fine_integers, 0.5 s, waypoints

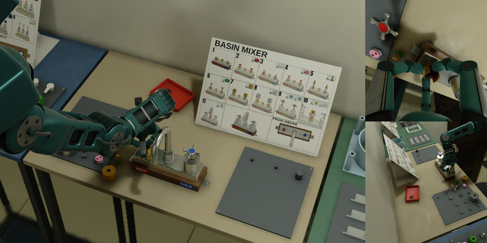R 542 66 70, 0 0 -100, 18 -98 0, 24, tips 0 -16 132, 19 11 137, -19 11 136. Base. Camera -328 -642 1383, 58 37 -73, 54 -84 0
54233,6631,6977,-31274,-2819,18,2357,0,-1577,13237,1910,1103,13663,-1943,1122,13640,0,0,0

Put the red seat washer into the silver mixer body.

54222,6625,6662,-31273,-2813,9,876,0,-1630,13284,830,514,12979,-936,518,12952,5,0,0
